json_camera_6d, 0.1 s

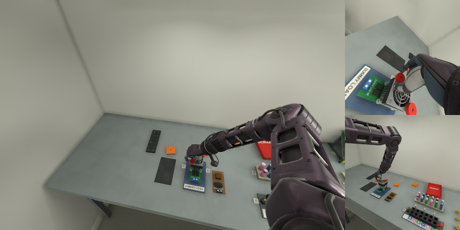R 97 229 723, 0 75 67, -95 -20 22, 18, tips 13 18 104, 13 62 106, 5 37 62, -8 34 56, -18 33 50. Base. Camera 758, 0 -75 -66
{"arm": {"position": [0.097, 0.229, 0.723], "rotation": [-0.299, 0.634, -0.713, -0.954, -0.202, 0.220], "gripper": 0.018, "thumb": [0.013, 0.018, 0.104], "index": [0.013, 0.062, 0.106], "middle": [0.005, 0.037, 0.062], "ring": [-0.008, 0.034, 0.056], "little": [-0.018, 0.033, 0.050]}, "base": [0.000, 0.000, 0.000]}

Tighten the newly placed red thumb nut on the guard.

{"arm": {"position": [0.097, 0.229, 0.723], "rotation": [0.217, 0.646, -0.732, -0.976, 0.142, -0.165], "gripper": 0.018, "thumb": [0.013, 0.020, 0.105], "index": [0.012, 0.059, 0.106], "middle": [0.005, 0.037, 0.062], "ring": [-0.008, 0.034, 0.056], "little": [-0.018, 0.033, 0.049]}, "base": [0.000, 0.000, 0.000]}
